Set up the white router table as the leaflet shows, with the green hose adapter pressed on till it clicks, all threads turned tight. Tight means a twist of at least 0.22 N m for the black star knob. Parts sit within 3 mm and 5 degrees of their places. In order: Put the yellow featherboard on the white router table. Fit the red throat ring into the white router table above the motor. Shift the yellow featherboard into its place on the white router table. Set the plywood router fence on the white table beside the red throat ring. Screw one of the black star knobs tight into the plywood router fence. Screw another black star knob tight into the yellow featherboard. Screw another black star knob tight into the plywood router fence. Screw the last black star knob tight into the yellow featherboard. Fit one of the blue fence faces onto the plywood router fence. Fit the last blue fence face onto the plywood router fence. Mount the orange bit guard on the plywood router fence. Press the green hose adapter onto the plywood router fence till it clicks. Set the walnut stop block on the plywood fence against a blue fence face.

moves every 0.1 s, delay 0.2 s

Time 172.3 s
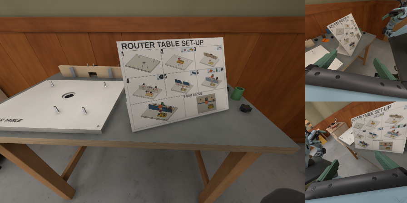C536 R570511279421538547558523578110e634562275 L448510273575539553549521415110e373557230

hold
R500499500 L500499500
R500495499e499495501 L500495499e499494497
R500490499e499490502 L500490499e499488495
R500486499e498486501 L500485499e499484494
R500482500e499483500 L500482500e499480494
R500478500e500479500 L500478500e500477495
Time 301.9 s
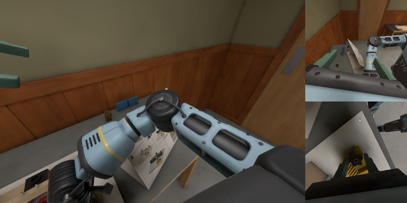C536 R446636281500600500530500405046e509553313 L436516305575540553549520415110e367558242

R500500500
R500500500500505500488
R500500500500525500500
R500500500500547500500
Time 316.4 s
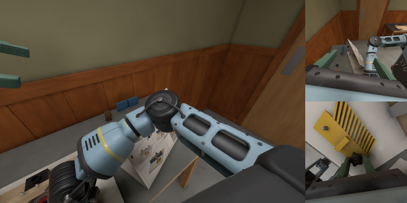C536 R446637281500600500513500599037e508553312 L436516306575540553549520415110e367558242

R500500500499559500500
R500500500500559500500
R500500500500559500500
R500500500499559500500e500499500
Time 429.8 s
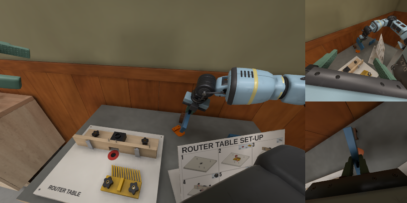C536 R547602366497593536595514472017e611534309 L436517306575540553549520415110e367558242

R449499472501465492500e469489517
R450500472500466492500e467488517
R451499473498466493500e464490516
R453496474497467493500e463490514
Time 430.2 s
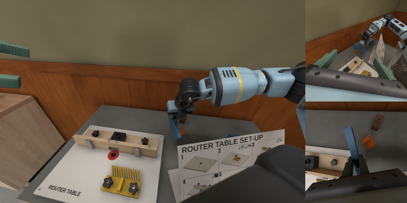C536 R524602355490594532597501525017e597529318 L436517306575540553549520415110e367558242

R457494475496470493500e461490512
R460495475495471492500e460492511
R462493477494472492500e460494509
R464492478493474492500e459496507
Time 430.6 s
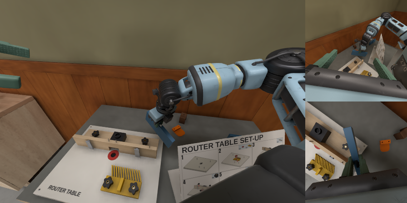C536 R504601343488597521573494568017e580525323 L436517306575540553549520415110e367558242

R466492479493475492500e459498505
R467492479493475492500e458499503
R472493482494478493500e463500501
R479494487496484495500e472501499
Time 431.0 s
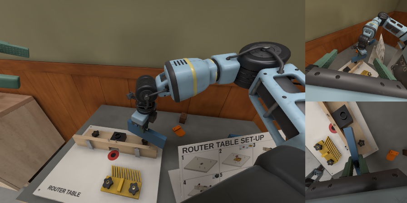C536 R488597334494600507540496591017e562524325 L437516305575540553549520415110e367558242

R488496493498491498500e484501499
R496498497499497499500e494500500
Re499501501
R501499501500500500500
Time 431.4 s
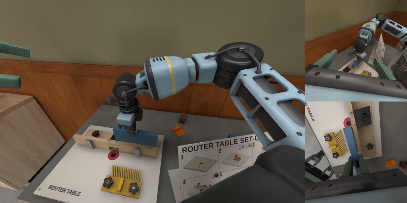C536 R479595330500600501520499598017e554525326 L436517306575539553549520415110e367558242

R500498500
hold
R499509500
R499520501
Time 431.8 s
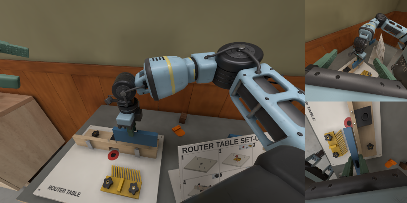C536 R480595329500600500520500598017e554524325 L436516305575540553549520415110e367558242

R499524500
R498521500
R499515499
R500509500
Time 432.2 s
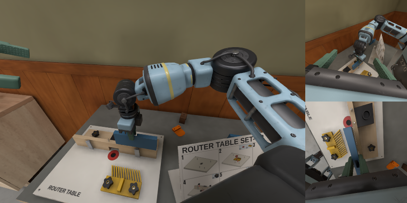C536 R479603329500600500520500598017e552529326 L437517305575540553549520415110e367558242

R500505500
R500503500
R500502500
hold
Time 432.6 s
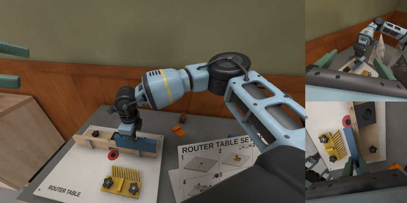C536 R479608329500600500520500598017e552531327 L437516305575540553549520415110e367558242

hold
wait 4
R500500499
R501502499
R501504499
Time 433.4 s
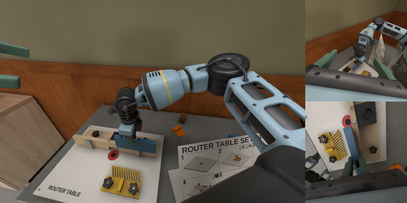C536 R479608329500600500520500598017e552531327 L437516305575540553549520415110e367558242

R500505500
R500505500
R500505500
R500504500
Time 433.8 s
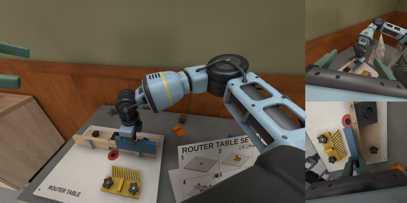C536 R479610329500600500520500598017e552532327 L437517305575540553549520415110e367558242

R500503500
hold
hold
hold
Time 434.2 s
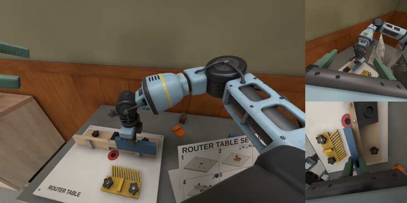C536 R479612329500600500520500598017e551533327 L437516305575540553549520415110e367558242

R500507500
R500515500
R500520500e495507501
R500518500
R500515500
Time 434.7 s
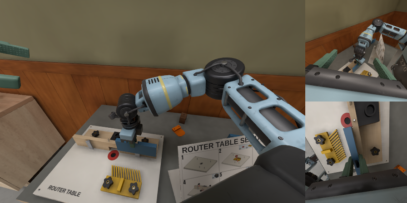C536 R479616329500600500520500598017e550535328 L436517305575540553549520415110e367558242

R500512500
R500506500
R500502500
hold
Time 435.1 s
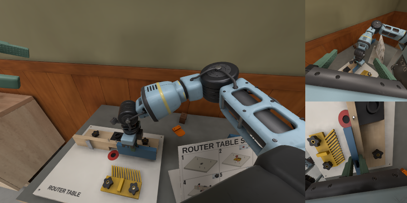C536 R479623329500600500520499598017e549538328 L437516305575540553549520415110e367558242

hold
R500500500500500500510
R500500500500500500508
R500499500
hold
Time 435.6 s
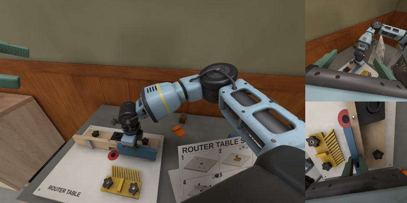C536 R479623329500600500520499598024e549538328 L437516305575540553549520415110e367558242

R500498500
R500488500
R500475500
R500463500
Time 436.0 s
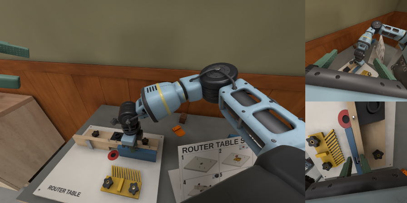C536 R479622329500600500520500598025e550537328 L437516305575540553549520415110e367558242

R501457499
R501452500
R500452500
R500455500e503475492
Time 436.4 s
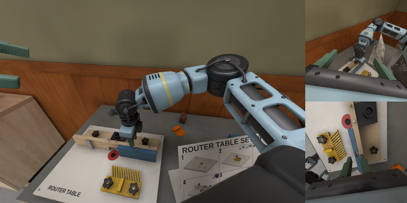C536 R479605329500600501520499598025e553528326 L437516305575539553549520415110e367558242

R500461500
R500470500
R500482500
R500491501
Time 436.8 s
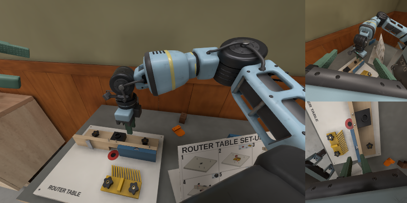C536 R479586329500600500520500598025e554520324 L436517306575539553549520415110e367558242

hold
hold
hold
B499499496
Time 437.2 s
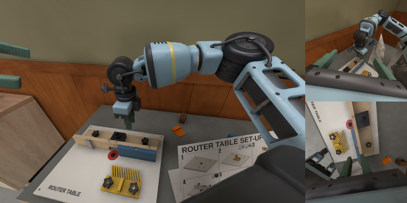C536 R479583329500600500520500598025e555519323 L436517306575540553549520415110e367558242

B498496486
B496492471
B495488456
B493485444
B491483436
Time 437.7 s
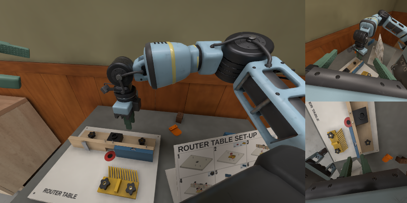C536 R479583329500600500520500598025e558519322 L436517306575539553549520415110e369558245

B490482431
B490482429
B491483433
B492485440
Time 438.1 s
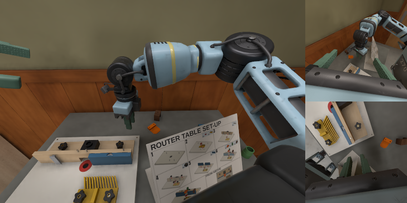C536 R479583329500600500520500598025e558519322 L436517306575540553549520415110e369558246

B493487449
B495490461
B497494476
B500497491
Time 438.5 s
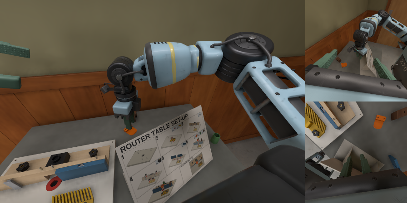C536 R479583329500600500520500598025e556519323 L436517306575540553549520415110e368558244

B506495496
B514487492
B522478485
R504502505500500500500 B527473481
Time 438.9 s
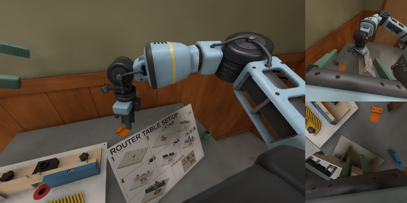C535 R479583330500600501520499598025e556519326 L436517306575539553549521415110e369558245

R503501504 B528471480
B525475483
B518482487
B509491493
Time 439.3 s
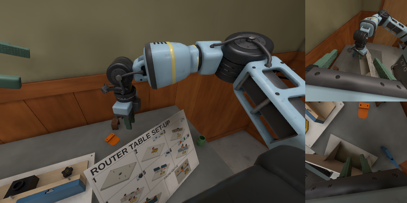C536 R479583329500600500520500598025e555518324 L436517306575540553549520415110e368558244

hold
hold
hold
hold
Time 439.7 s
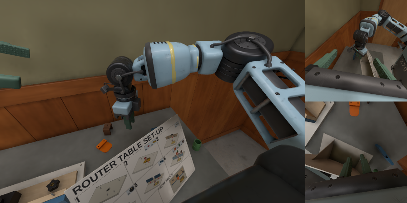C536 R479583329500600500520499598025e554518323 L436517306575540553549520415110e367558242

hold
hold
hold
R500500501501502501500
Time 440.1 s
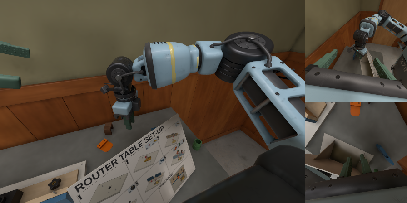C536 R479583329500600501520499598025e554518323 L436517306575540553549520415110e367558242

R502503511503510505500
R504506522506519509500
R506509532508529513500
R508510538509535516504
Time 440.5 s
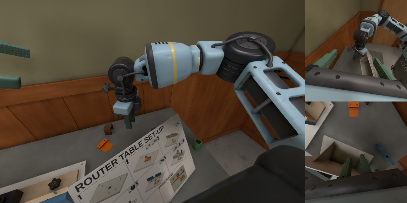C536 R480584333496600504531497595025e559519324 L436517306575539553549520415110e367558242

R511509541508538516500
R515507540505540515509
R519505538501541513500e518502499
R524504536497542511505e516501498
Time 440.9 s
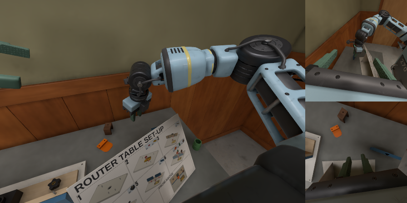C536 R484588349481595523576499566036e569521324 L436517306575540553549520415110e367558242

R527502532495542511500
R529501528495542511500
R533503523494542511500
R534503519493542510500
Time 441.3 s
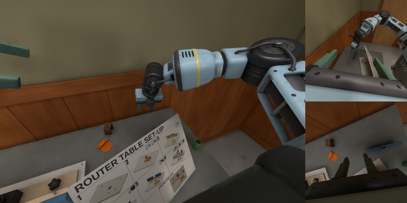C536 R496589364482593532598516507043e577522323 L436517306575539553549520415110e367558242

R535508514491542508500e515503497
R536515509488541505500e511504498
R536523503484540502500
R534530499481538500500
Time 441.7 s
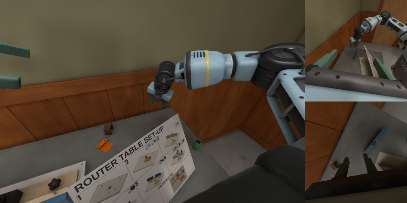C536 R511593371490595529580525446043e584525322 L436517306575540553549520415110e367558242

R529536498482534499500
R523537498485527499500
R514531498490516499500
R505522499496506500500
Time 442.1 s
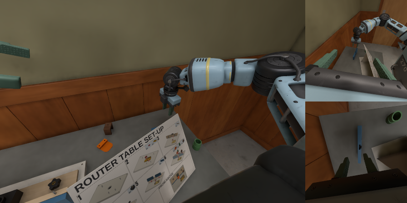C536 R525606370499600506539506408043e585532324 L436517306575540553549520415110e367558242

R500512499
hold
hold
hold
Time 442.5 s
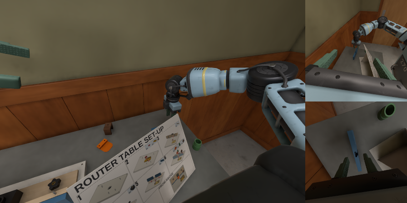C536 R527615370500600500529500404043e584536324 L436517306575540553549520415110e367558242

R498513502
R496527503
R497533503500500499500
R498530502e490512504
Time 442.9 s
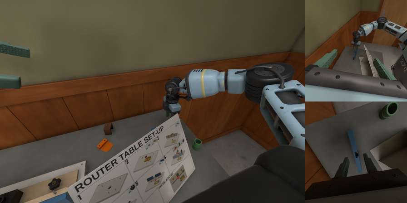C536 R527621370500600500530500405043e582539326 L436517306575540553549520415110e367558242

R498526500e492510503
R500520500e495509502
R500511500
hold
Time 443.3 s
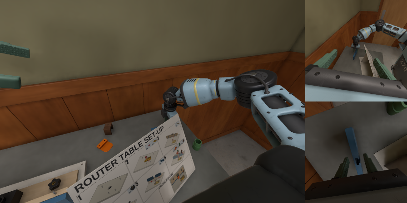C536 R526632371501600500529500404043e579544327 L436517306575540553549520415110e367558242

hold
R500500500500500500465
hold
hold
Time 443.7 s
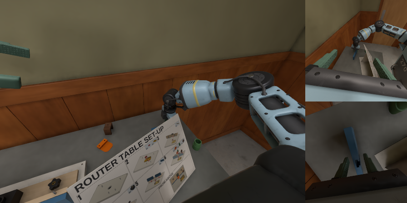C536 R526633371501600500530500404040e579544327 L436517306575540553549520415110e367558242

hold
hold
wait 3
R500486500
R501472500
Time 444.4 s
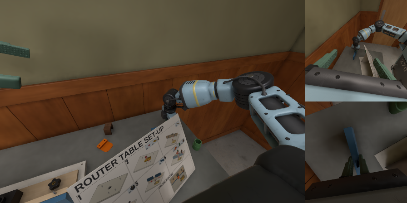C536 R526633371501600500530500404017e579544327 L436517306575540553549520415110e367558242

R500462500
R501461499
R500468500
R500478500
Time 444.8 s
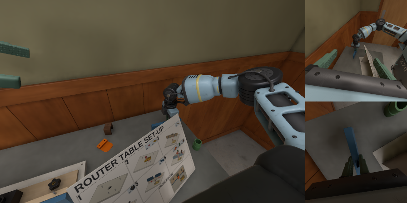C536 R526621371501600500529500404017e582537326 L436517306575540553549520415110e367558242

R500490500
hold
hold
hold
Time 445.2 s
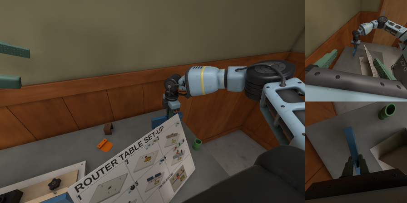C536 R526613371500600500530500404017e582535325 L436517306575540553549520415110e367558242

B500502501
B499506506
B497512512
B496518518
B495524524
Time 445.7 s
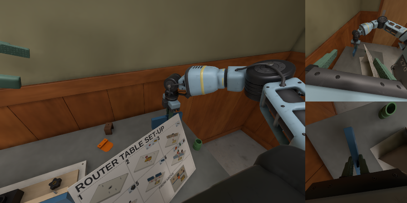C536 R526613371500600500530500404017e580535324 L436517306575540553549520415110e366558240

B495528528
B494532531
B493534533
B493534534
